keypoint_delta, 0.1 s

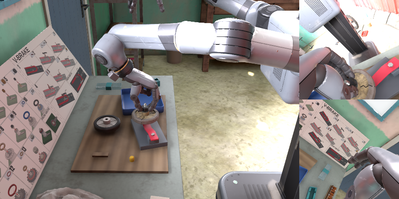R -15 249 1146, 0 100 0, -100 0 3, 96, tips 17 -13 122, 29 106 123, 6 107 125, -18 107 121. L -20 484 803, 0 100 -1, -98 0 -22, 17, tips 17 -29 123, 25 -61 124, 6 -64 124, -14 -43 56. Camera 581, -1 49 87, 100 1 0

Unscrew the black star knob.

R500500500 L500500499519500498482500509t506462482i499518493m500521490r500501500
